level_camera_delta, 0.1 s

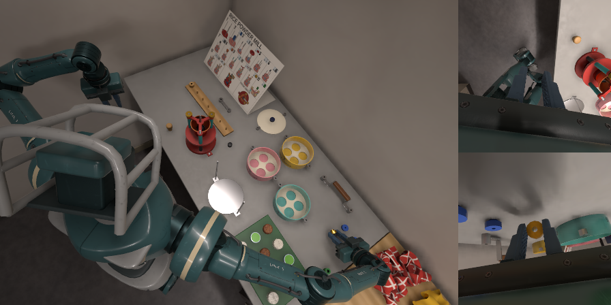R 521 982 116, -21 73 65, -96 -2 -29, 25. L -335 708 504, 0 100 0, 95 0 31, 25. Base. Camera 1020, 8 90 43, 100 -9 0

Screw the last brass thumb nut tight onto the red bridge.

R499496503477503496475 L500500500500500500500 B500500500
